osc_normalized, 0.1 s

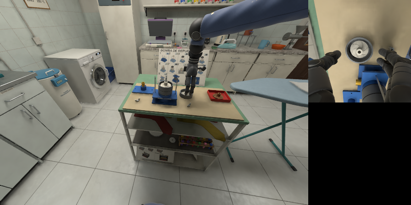R 804 -164 80, 0 -1 -100, -100 4 0, 107, tips 0 -66 177, 15 64 178, -15 64 178. Base. Camera 141 5 464, 77 8 -63, 11 -99 0

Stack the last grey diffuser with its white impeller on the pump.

[0.002, 0.000, -0.017, 0.000, 0.000, 0.000, -0.41, 0.000, 0.000, 0.000, 0.000, 0.000, 0.000, 0.000, 0.000, 0.000, 0.000, 0.000, 0.000]
